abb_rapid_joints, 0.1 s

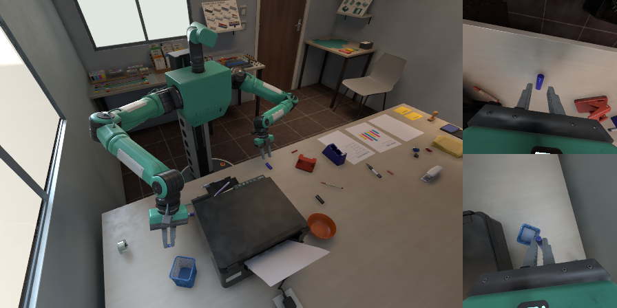R joints 115 51 -122 71 -96 74 -147, 737 -548 265, 27 -33 -90, -28 -93 25, 11. L joints 52 47 -73 130 -140 85 65, 486 155 62, 42 -9 -90, 20 98 -1, 32. Torso joints 579. Base. Camera 1121 -571 927, -60 44 -67, 61 80 -2
T_ROB_R: MoveAbsJ [114.6,51.4,-121.8,70.9,-95.5,73.6,-146.6], vmax, fine, tool0;
T_ROB_R: g_MoveTo 10.9;
T_ROB_L: MoveAbsJ [51.8,47.4,-72.9,130.3,-140.2,85.5,65.2], vmax, fine, tool0;
T_ROB_L: g_MoveTo 31.5;
Set_torso [579.4];
Set_base [0.0,0.0,0.0];

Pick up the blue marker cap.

T_ROB_R: MoveAbsJ [114.7,52.3,-121.4,71.8,-96.2,71.9,-145.8], vmax, fine, tool0;
T_ROB_R: g_MoveTo 0.0;
T_ROB_L: MoveAbsJ [51.5,47.1,-73.1,129.5,-140.7,84.9,65.0], vmax, fine, tool0;
